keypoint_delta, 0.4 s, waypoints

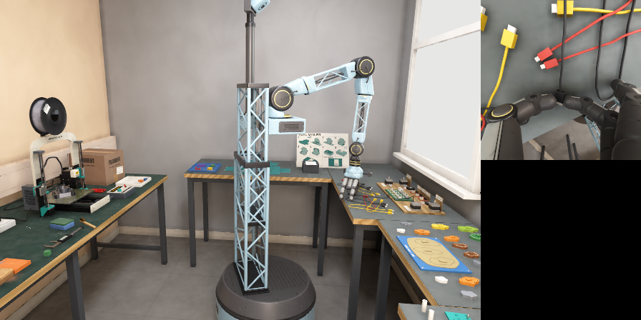R 674 626 1889, -4 100 -6, -63 -7 -77, 11, tips 0 -20 158, 30 98 174, 0 15 158, -30 95 176. Base. Camera 635, 0 21 98, 100 0 0

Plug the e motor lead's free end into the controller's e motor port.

R498505498513501517491500492t500493501i500514493m500509502r500519489 B500500500
